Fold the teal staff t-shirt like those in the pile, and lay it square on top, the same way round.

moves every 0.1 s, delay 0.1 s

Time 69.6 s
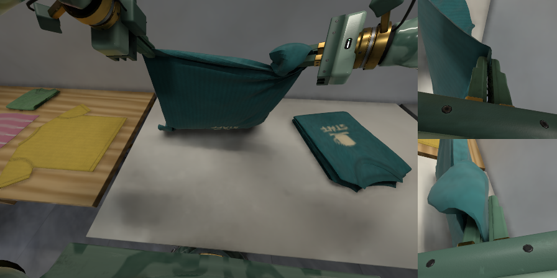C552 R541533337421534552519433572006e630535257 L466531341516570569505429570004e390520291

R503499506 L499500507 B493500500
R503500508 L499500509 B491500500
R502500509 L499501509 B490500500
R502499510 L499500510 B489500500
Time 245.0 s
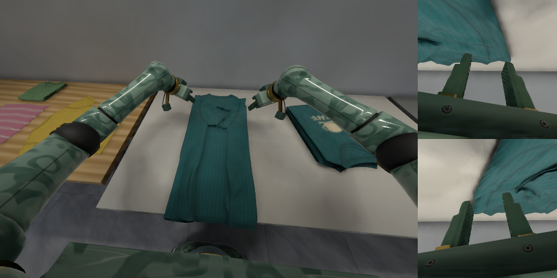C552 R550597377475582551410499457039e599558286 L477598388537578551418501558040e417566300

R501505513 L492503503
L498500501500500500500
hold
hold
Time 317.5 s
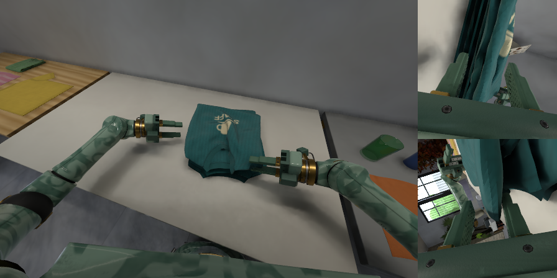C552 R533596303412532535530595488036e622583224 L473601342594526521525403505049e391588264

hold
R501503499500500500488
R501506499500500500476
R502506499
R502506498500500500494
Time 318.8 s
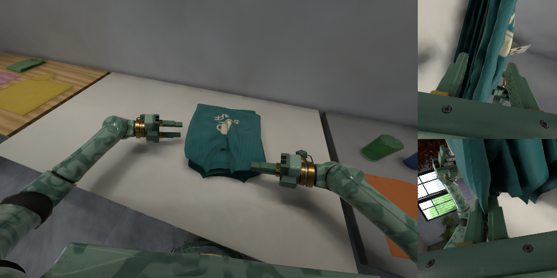C552 R535600303411532533530595489005e621584223 L473601342594526521525403505049e391588264

R508499509500494500500
R508499510500493500500
R507500510500493500500
R507500509500494500500
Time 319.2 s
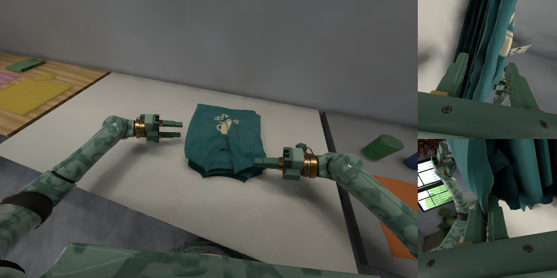C552 R538600307409533525531595491005e620585228 L473601342594526521525403505049e391588264

R507500509500495500500
R506501510500495500500
R505501508500495500500
R504500506501497500500
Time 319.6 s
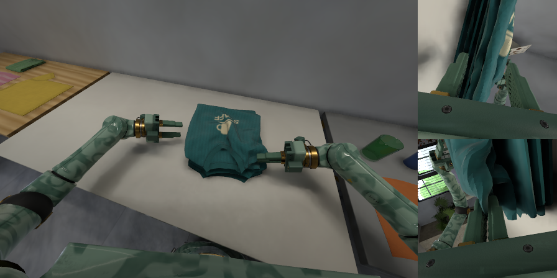C552 R541600311407532517532595494005e619585234 L473601342594526521525403505049e391588264

hold
hold
hold
R499497500500500500509
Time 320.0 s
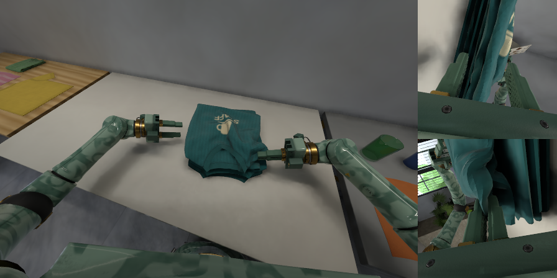C552 R542601313406532515532595495005e618585237 L473601342594526521525403505049e391588264

R498494500500499500524
R497492500
R498492500500500499500
R505496499
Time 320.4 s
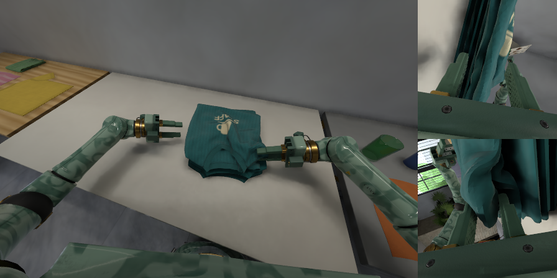C552 R541598313406532514532595496029e618585237 L473601342594526521525403505049e391588264

R512500497499501499503
R519503496499502498500
R524505496500502497500
R527506496500502497500
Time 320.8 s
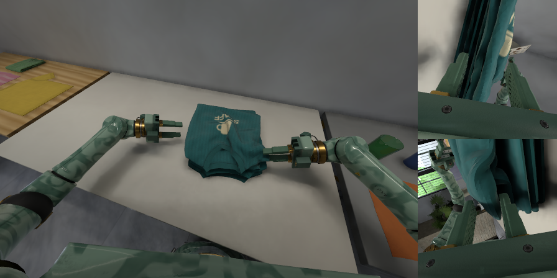C552 R547598312408535516535594494032e621582235 L473601342594526521525403505049e391588264

R527506497500502497500e511487490
R521505498499502498500
R515504499
R508502499500501499500
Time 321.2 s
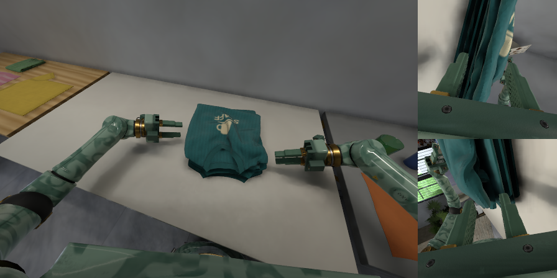C552 R557601311410539518538592492032e625577231 L473601342594526521525403505049e391588264

hold
hold
hold
R502500509500501500500
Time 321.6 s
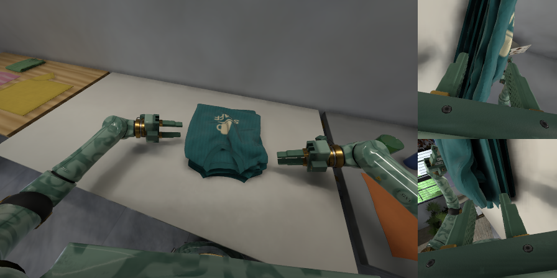C552 R559601311410539519538592492032e626577230 L473601342594526521525403505049e391588264

R504500520500502500503
R505499531500504501500
R506499540500506501505
R505500543501506500500
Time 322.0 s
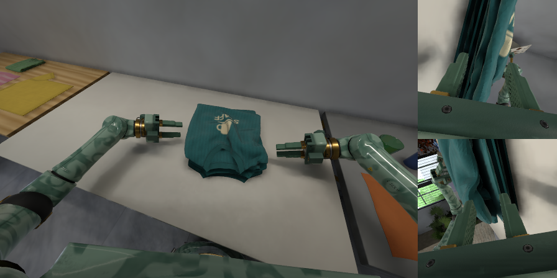C552 R561601321410538522537592490032e623579236 L473601342594526521525403505049e391588264

R503500544501506500500
R501500545500506501500
R500499545500506501500e483500534
R498500544501506500500
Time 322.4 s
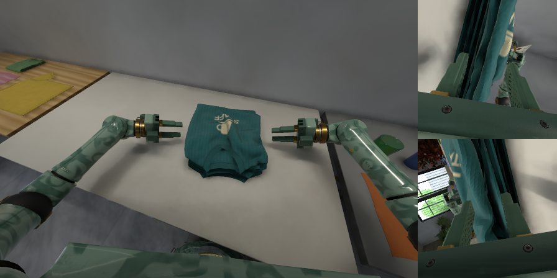C552 R562601340412536529534593488037e616583250 L473601342594526521526403505049e391588264

R497500543501506500500
R496500535501505500500
R496500525500504499500
R498499513
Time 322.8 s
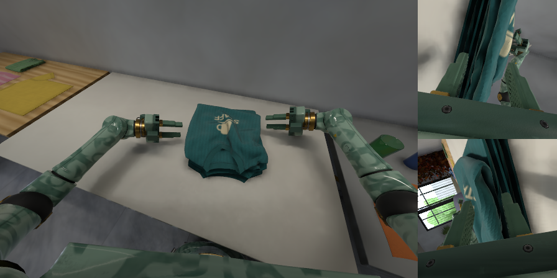C552 R560601357414536536533593486037e607582263 L473601342594526521525403505049e391588264

hold
R500500500501501500500
hold
hold
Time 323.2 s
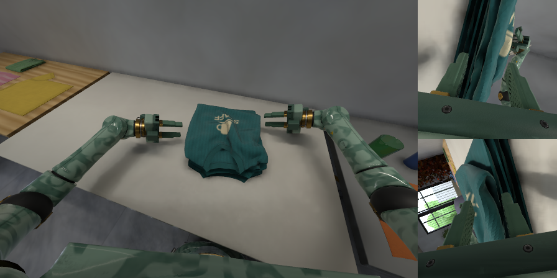C552 R560601359414536537533593486037e605581266 L473601342594526521525403505049e391588264

R499498502500501500503
R498497504
R495495505500502500500
R494495506500503500500
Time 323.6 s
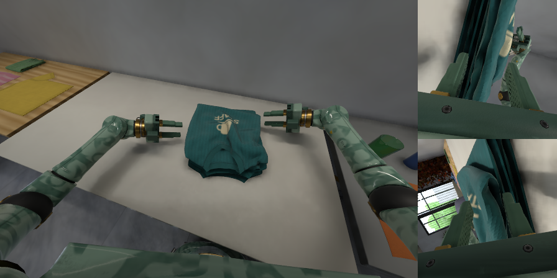C552 R559600360415536538533593485040e605581266 L473601342594526521525403505049e391588264

R492496506500503500500
R490497506500503500500
R489498505
R489498503500501500503
